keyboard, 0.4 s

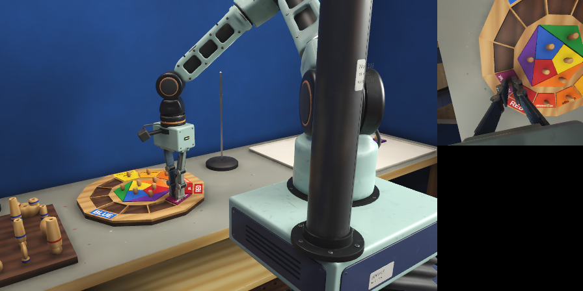R -118 407 910, 0 100 0, -75 0 66, 11. Base. Camera 448, 0 30 95, 100 2 0

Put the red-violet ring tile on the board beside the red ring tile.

> z18
